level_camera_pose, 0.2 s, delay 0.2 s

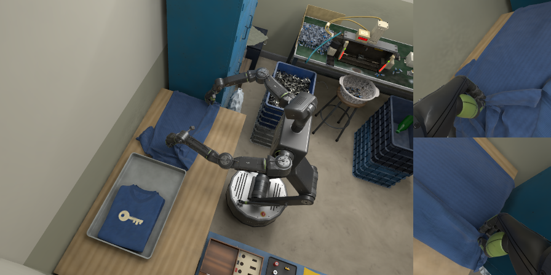R 195 1660 1358, 35 93 -11, -88 36 29, 0, tips 16 48 120, 23 58 125, 3 57 125, -12 52 122, -28 54 110. L -66 1631 969, 6 100 -5, 76 -8 -65, 0, tips 12 -50 120, 18 -58 126, 3 -54 125, -13 -49 121, -28 -50 109. Base. Camera 2490, 8 84 53, 100 -9 0
R549915589535593489412536529000t500500500i500500500m500500500r500500500l500500500 L483908492506600495576492435000t500500500i500500500m500500500r500500500l500500500 B500500500

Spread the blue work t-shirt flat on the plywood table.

R549914589t503520489i497482492m501491496l500501500 L494900488505600496579494439000t506479489i502522491m501509495r500499500
